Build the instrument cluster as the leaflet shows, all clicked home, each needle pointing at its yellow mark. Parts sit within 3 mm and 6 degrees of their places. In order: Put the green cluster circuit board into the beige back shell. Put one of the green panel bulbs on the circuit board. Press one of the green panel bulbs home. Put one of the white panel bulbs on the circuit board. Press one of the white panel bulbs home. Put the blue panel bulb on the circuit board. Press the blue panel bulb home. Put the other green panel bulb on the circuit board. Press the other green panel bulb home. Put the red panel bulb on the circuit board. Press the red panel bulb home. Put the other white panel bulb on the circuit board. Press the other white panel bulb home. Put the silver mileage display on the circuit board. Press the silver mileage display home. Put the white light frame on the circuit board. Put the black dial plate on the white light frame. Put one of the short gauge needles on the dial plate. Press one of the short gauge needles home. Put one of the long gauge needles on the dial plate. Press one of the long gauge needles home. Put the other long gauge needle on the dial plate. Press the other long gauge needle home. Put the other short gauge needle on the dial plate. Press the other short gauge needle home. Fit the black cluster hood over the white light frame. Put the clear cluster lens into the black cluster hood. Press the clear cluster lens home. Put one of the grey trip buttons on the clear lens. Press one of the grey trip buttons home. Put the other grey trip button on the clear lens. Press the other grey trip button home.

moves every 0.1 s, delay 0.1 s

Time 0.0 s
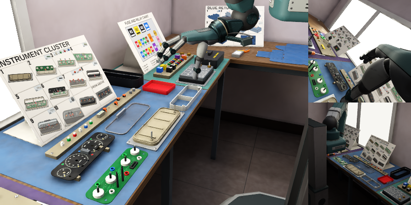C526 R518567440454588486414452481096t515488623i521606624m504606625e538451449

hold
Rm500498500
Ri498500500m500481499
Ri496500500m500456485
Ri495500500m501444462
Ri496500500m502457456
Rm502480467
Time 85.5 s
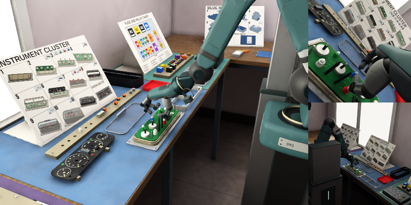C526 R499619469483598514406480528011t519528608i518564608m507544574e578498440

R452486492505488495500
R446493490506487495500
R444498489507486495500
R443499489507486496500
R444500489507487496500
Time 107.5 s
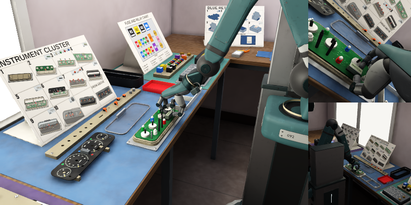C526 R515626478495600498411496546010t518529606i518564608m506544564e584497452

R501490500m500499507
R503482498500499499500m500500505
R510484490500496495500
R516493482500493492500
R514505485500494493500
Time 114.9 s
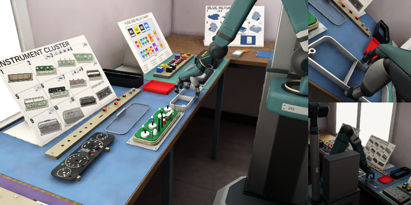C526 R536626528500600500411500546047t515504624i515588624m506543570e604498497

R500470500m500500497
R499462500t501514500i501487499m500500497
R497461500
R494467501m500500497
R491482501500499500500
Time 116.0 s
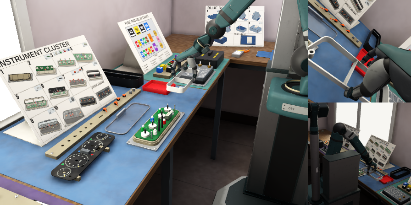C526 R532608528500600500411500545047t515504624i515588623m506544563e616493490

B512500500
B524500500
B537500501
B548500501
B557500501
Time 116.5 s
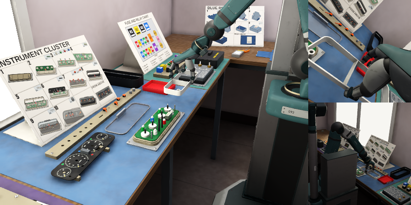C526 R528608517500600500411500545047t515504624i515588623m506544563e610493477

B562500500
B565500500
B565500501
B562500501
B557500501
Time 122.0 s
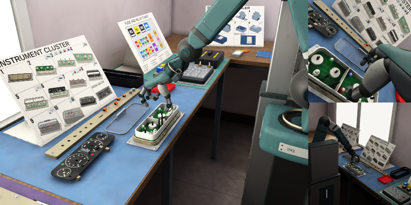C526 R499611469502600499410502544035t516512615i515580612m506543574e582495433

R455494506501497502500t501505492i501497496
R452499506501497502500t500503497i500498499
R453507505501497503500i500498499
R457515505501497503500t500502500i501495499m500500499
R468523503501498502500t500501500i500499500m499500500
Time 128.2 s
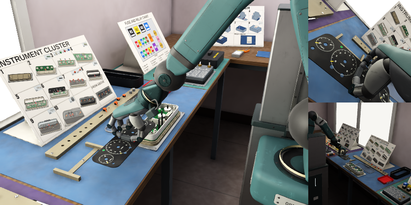C526 R481612417497600502409497541015t518526607i517566608m506545563e563494384

hold
hold
hold
B493500500
B481500500
B467500500
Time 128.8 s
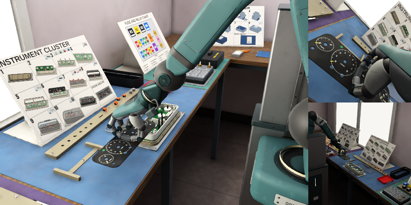C526 R482612419497600502409497541015t518526607i517566608m506545563e564494387

B455500500
B446500500
B440500500
B437500500
B437500500
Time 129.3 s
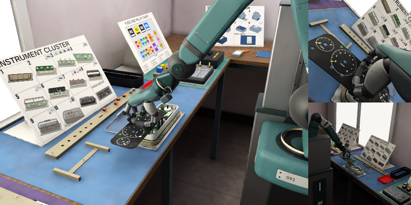C526 R493612443497600502409497541015t518526607i517566608m506545563e576494413

B440500500
B447500500
B457500500
B469500500
B483500500
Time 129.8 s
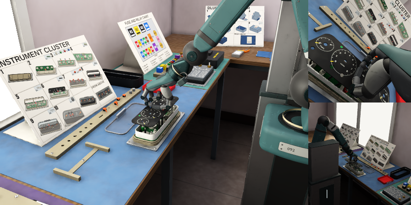C526 R504612468497600502409497541015t518526607i517566608m506545563e587494436

hold
hold
hold
hold
R498503497
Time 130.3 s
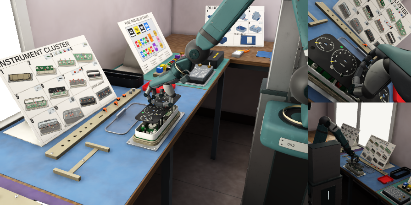C526 R505612470497600502409497541015t518526607i517566608m506545563e587494437

R496506494499499499500
R496508495
R498509498
R500509499
R500508499
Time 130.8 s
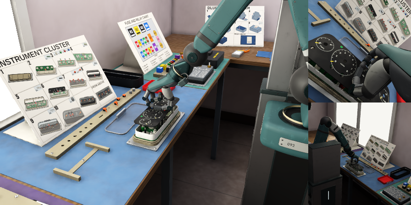C526 R504616469498600501408498540015t518526607i517566608m506545563e584495439

R500505500
R500502500
hold
hold
R500505500
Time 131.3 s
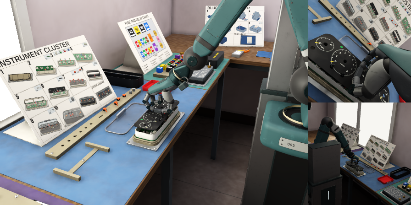C526 R504618469498600501408498540015t518526607i517566608m506545563e582496439

R500510500
R500511500
R500508500
hold
hold
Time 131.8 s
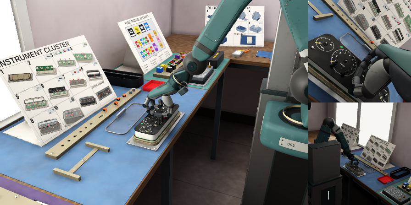C526 R504622469498600501408498540015t518526607i517566608m506545563e579497441

R500500500
Rt499508496
Rt499506497i501493497
Rt500502499i501497499
Rt500499500i500501500
Rt500496501i500503500
Rt499494501i499505500
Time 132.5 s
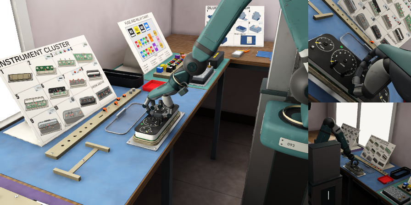C526 R504622469498600501408498540017t518524607i517568608m506545563e579497441

Rt499493501i499507499m500499505
Rt499497499i499505500m500498507
Ri500502500m500499509
R500499499t500501498
R500493499t500501499m500501505
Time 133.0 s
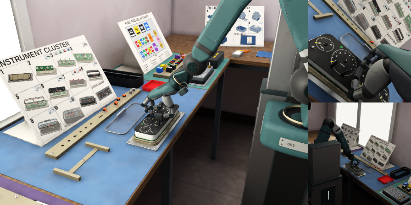C526 R504622469498600501408498540024t517519607i517574608m506543571e579497441

R500486500
R500484500
R500487500
R500493500
R500497500
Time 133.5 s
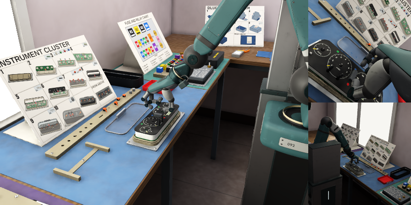C526 R504616469498600501408498540024t517520606i517573608m506544574e584495438

hold
hold
R495493502t501509500i501495500
R489487505
R477485510t500506500i500495500
R465489515501500501500t500501500i500495500
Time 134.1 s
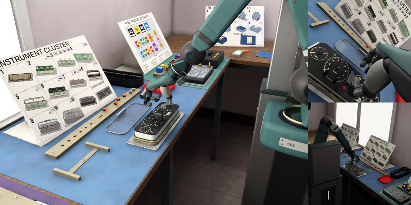C526 R501612470498600501408498540015t518527606i518569608m506544574e584495438

R457494518
R454497520501500501500
R454499520501500502500
R454500520t500501499i501497499m500500499
R453501520501500502500t500502500i500499500m500500501
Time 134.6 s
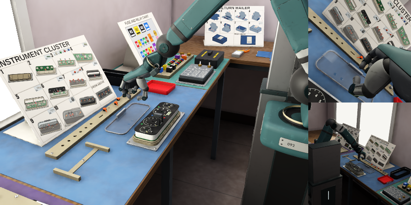C526 R478610480497600502408496540013t517527606i517565608m506544574e569503445

R453503520501500502500t500501499i500497499m500500499
R456509520501500502500t500501500i499501500m500500501
R459516518501500502500i500501500
R469524514t500500501
R481527508
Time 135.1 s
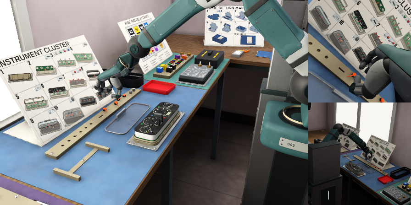C526 R455615490495600502408494539010t517529606i518564607m506544574e552517452

R492524504
R497517501
R500509500
R500503500
hold
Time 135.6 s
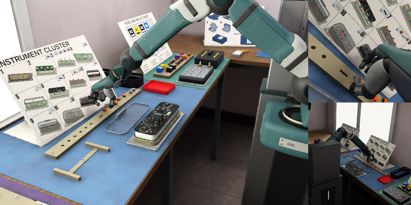C526 R451624491494600503408494539011t517529606i518565608m506544575e548522454

hold
B499500500
B491500500
B478500500
B462500500
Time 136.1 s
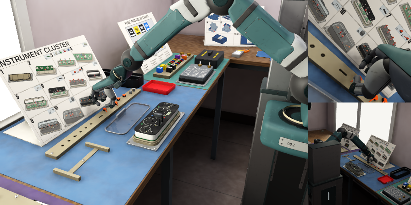C526 R453624495494600503408493539011t517529606i518565608m506544575e550522457

B451500500
B443500500
B442500500
B445500500
B455500500
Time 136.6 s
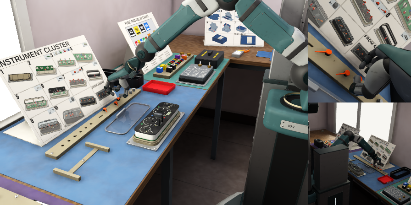C526 R465624521494600503408493539011t517529606i518565608m506544575e562522483

B467500500
B483500500
hold
hold
hold
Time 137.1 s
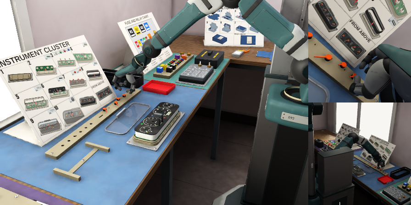C526 R468624528494600503408493539011t517529606i518565608m506544575e565522491

hold
R500507503
R501514505500501500500
R501517505
R500514502
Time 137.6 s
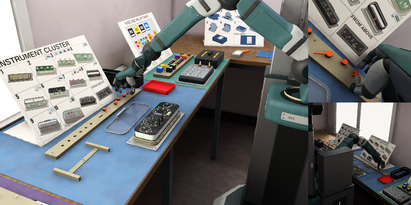C526 R469628530494600503409494540011t517529606i518565608m506544575e564524492

R500508501
hold
hold
hold
Rt500505500i500495500
hold
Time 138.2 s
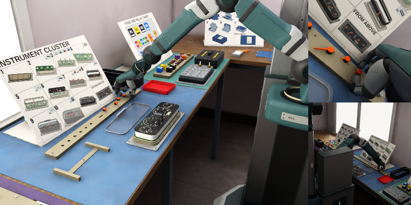C526 R469631530494600503409493540010t517529607i518564608m506544575e563525493

hold
Ri500495500
Rt500502500i500495500
Rt500498499i500499499
Rt501501498i501498498m500500498
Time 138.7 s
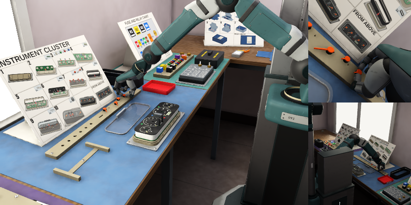C526 R469630530494600503409493540004t517533607i518559608m506544575e563525493

Rt501503497i501497497m500500497
R500499500t501504498
R500491500t500505498i500495498m500500497
R501480499t500504499m500500497
R508469495m500500497
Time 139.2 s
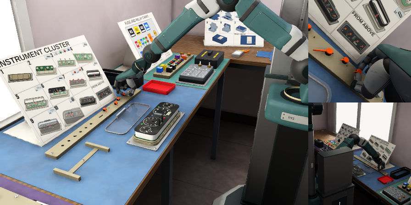C526 R469627530494600503409493540002t518534606i518558607m507544570e565523492

R516464490i501495498m500500497
R528470484t500505498m500500497
R538480478500499500500
R543490475m500500497
R545496473500498499500
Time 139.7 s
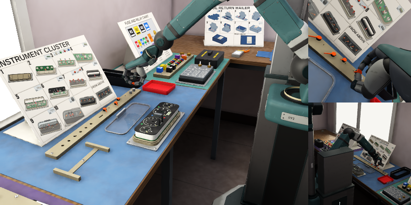C526 R484614521493600503408492539002t518534606i519558607m507544566e579508485

R545500473m500500497
R546500473
R545500473499498499500
R544501473m500501499
R539504476500498499500
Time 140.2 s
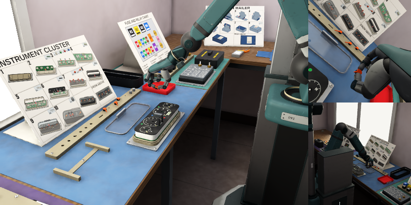C526 R508613508493600503407493537002t518534606i519558607m507544563e595498477

R533507480
R522510486
R512510492
R505507497500500499500
hold
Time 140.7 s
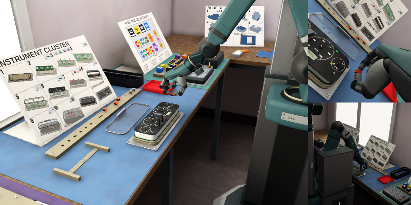C526 R519617501494600503407493535003t518534606i519558607m507545563e599496475

hold
hold
B501500500
R500500499500500500500 B509500500
B521500500
B530500500
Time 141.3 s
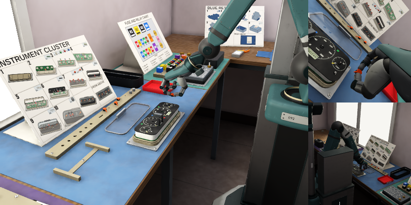C526 R518617499494600502407493535003t518534606i519558607m507545563e597496471

B527500500
R500500501 B514500500
hold
hold
hold
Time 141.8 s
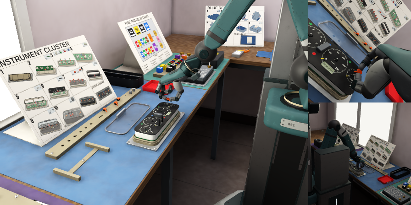C526 R514617492494600502407493535003t518534606i519558607m507545563e594496465

hold
hold
R500504500
R499507500
R499506500
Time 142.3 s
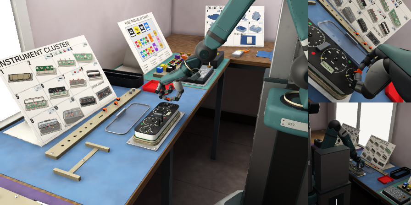C526 R514618491494600502407493535003t518534606i519558607m507545563e593496466

hold
hold
R500503500
R500506499
R500506499
